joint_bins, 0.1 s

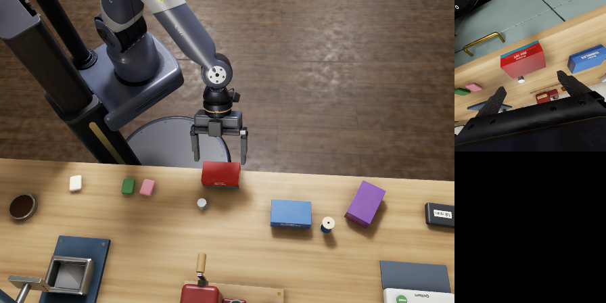R joints 80 30 106 -57 34 105, 33 -456 98, -41 -43 -81, 67 -74 5, 110. Torso joints 537. Camera -167 -838 934, 24 40 -88, 77 -64 -8

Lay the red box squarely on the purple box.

127 130 127 125 131 130 255 128
